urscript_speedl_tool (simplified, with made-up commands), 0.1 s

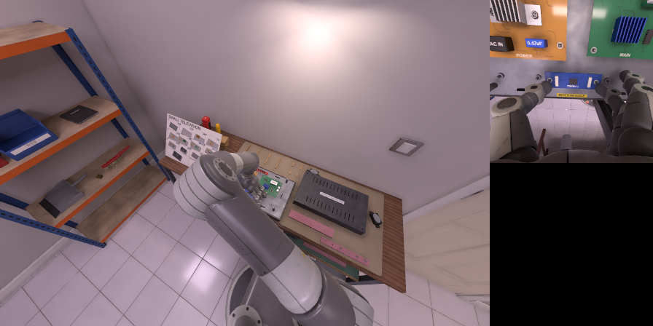R 13 830 437, 0 100 -1, 88 -1 -48, 82, tips 0 -49 174, 30 95 176, 0 56 178, -30 95 176. Base. Head 28 52. Camera 1743, 0 79 62, 100 0 0

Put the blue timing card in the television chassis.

speedl(in_tool([0.000, 0.000, 0.000, 0.00, 0.00, 0.00]), a=5)
rq_move(144)
set_thumb([0.000, -0.073, 0.013])
set_index([0.000, 0.000, 0.000])
set_middle([0.000, 0.121, 0.003])
set_ring([0.000, 0.000, 0.000])
set_base([0.000, 0.000, 0.00])
set_head([0.00, 0.00])
